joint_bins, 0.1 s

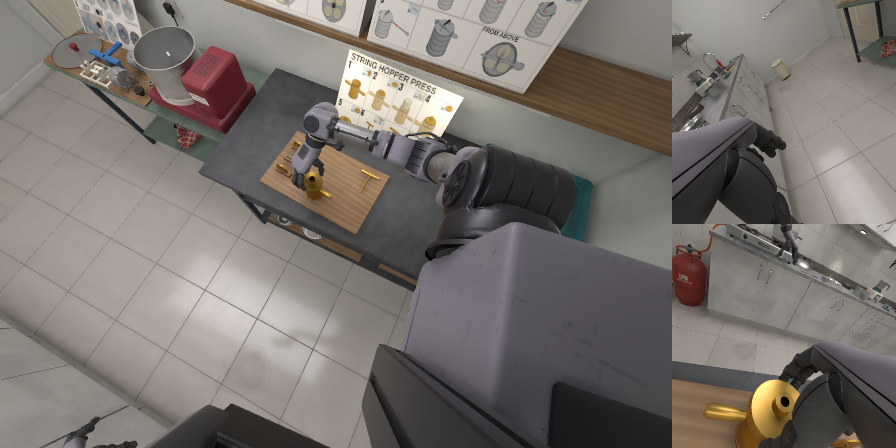R joints 3 40 87 76 -80 -60, 400 -413 115, -15 7 -99, 52 85 -2, 64, tips 15 7 125, 24 86 125, 5 86 125, -12 41 59, -27 37 54. L joints 21 20 75 22 -60 -6, 593 424 151, 0 0 -100, -100 0 0, 96, tips 15 12 123, 26 -105 124, 5 -106 125, -16 -106 122, -40 -102 103. Torso joints 607. Base. Camera 178 -49 892, 11 -29 -95, -94 -34 0

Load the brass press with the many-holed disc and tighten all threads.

110 131 145 108 159 179 130 128 128 128 128 128 128 128 128 128 128 128 128 128 128 128 128 128 128 128 128 128 255 128 128 128 128 128 128 128 128 128 128 128 128 128 128 128 128 128 128 128
